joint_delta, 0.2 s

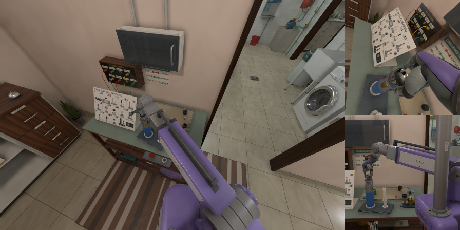R joints -40 98 52 -4 -61 7, 540 412 262, 0 0 -100, 83 56 0, 25, tips 14 14 122, 15 76 123, 7 32 70, -8 28 65, -17 31 57. Torso joints 661. Base. Head 4 49. Camera 33 178 863, 65 4 -76, 7 -100 0

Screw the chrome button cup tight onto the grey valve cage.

R499500500497500505499t500499500i500501500m500500500r500499500l501500501
